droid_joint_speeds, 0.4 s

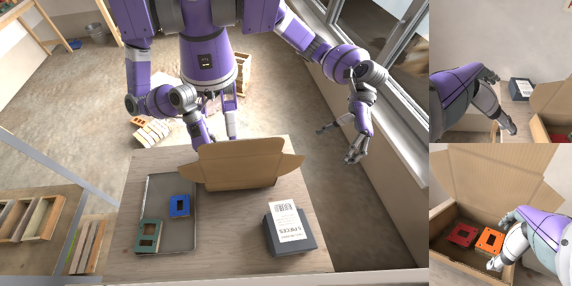R joints 31 23 -46 131 7 -86 62, 369 10 116, 0 34 -94, 100 1 0, 82, tips 15 -2 124, 24 95 126, 6 95 125, -10 40 66. L joints 1 47 28 108 83 -55 18, 435 364 191, 24 -66 -71, -96 -26 -9, 96, tips 15 12 123, 21 -106 124, 4 -106 125, -13 -107 122. Torso joints 497. Base. Camera 743 50 690, -58 -6 -81, 4 99 -10

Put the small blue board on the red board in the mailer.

[-0.34, 0.77, 0.51, 0.19, 0.56, 0.57, -0.05, 0.15, 0.000, 0.000, 0.000, 0.000, 0.000, 0.000, 0.000, 0.000, 0.000, 0.000, 0.000, 0.000, 0.00, 0.00, -0.01, -0.01, 0.00, 0.00, 0.00, 0.00, 0.000, 0.000, 0.000, 0.000, 0.000, 0.000, 0.000, 0.000, 0.000, 0.000, 0.000, 0.000, 0.000, 0.000, 0.000, 0.000]
